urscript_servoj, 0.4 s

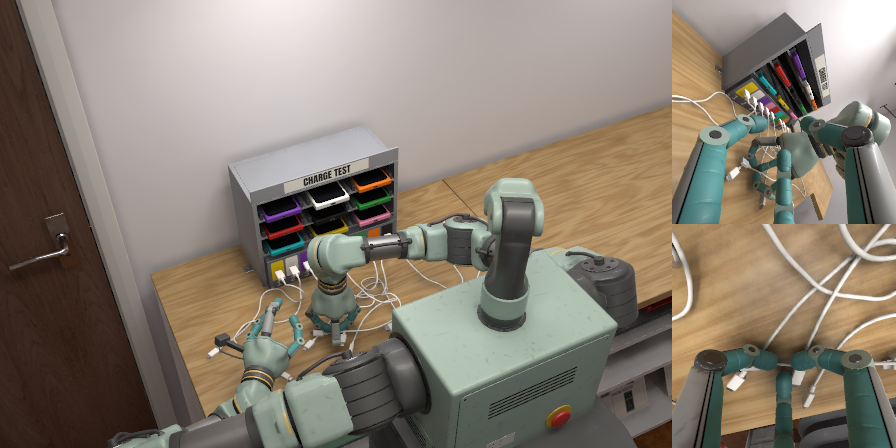R joints 66 0 -80 85 105 -119 -98, 447 88 4, 0 0 -100, -77 -64 0, 17, tips 0 -17 131, 14 9 131, -14 8 132. L joints 42 75 -91 132 -66 -46 -37, 436 211 137, 82 -58 0, 0 1 100, 44, tips 0 30 147, 26 -15 147, -26 -15 146. Torso joints 390. Base. Camera -544 495 1253, 69 -30 -66, -42 -91 -3
servoj([1.1497, -0.0049, -1.3974, 1.4855, 1.8383, -2.0856, -1.7047]) # right
rq_move(225) # right
set_thumb([0.000, -0.017, 0.131]) # right
set_index([0.014, 0.009, 0.131]) # right
set_middle([-0.014, 0.008, 0.132]) # right
servoj([0.7359, 1.3063, -1.5888, 2.2980, -1.1497, -0.8026, -0.6422]) # left
rq_move(176) # left
set_thumb([0.000, 0.030, 0.147]) # left
set_index([0.026, -0.015, 0.147]) # left
set_middle([-0.026, -0.015, 0.146]) # left
set_torso([0.390])
set_base([0.000, 0.000, 0.0000])

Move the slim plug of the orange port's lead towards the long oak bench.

servoj([1.1396, -0.0059, -1.3977, 1.4807, 1.8225, -2.0786, -1.7132]) # right
rq_move(247) # right
set_thumb([0.000, -0.014, 0.131]) # right
set_index([0.011, 0.007, 0.130]) # right
set_middle([-0.010, 0.006, 0.130]) # right
rq_move(175) # left
set_base([0.000, 0.000, 0.0002])
